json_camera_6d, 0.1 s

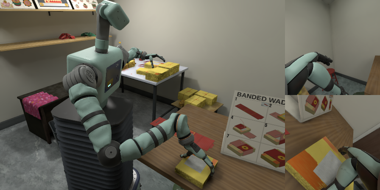R 224 296 759, -1 91 42, 77 28 -57, 81, tips 14 -29 91, 17 108 92, 3 107 94. L 118 -233 1345, 53 81 -26, -85 51 -14, 81, tips 13 10 103, 18 -89 104, 3 -89 105. Base. Camera 602, 1 -91 -42
{"right": {"position": [0.224, 0.296, 0.759], "rotation": [0.638, -0.315, 0.702, 0.770, 0.278, -0.575], "gripper": 0.081, "thumb": [0.014, -0.029, 0.091], "index": [0.017, 0.108, 0.092], "middle": [0.003, 0.107, 0.094]}, "left": {"position": [0.118, -0.233, 1.345], "rotation": [-0.014, -0.293, -0.956, -0.849, 0.509, -0.143], "gripper": 0.081, "thumb": [0.013, 0.010, 0.103], "index": [0.018, -0.089, 0.104], "middle": [0.003, -0.089, 0.105]}, "base": [0.000, 0.000, 0.000]}

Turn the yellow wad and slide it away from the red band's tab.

{"right": {"position": [0.217, 0.295, 0.764], "rotation": [0.498, -0.363, 0.787, 0.867, 0.215, -0.450], "gripper": 0.081, "thumb": [0.012, -0.026, 0.094], "index": [0.018, 0.103, 0.094], "middle": [0.003, 0.105, 0.095]}, "left": {"position": [0.118, -0.233, 1.345], "rotation": [-0.014, -0.292, -0.956, -0.848, 0.510, -0.143], "gripper": 0.081, "thumb": [0.013, 0.010, 0.103], "index": [0.018, -0.089, 0.104], "middle": [0.003, -0.089, 0.105]}, "base": [0.000, 0.000, 0.000]}
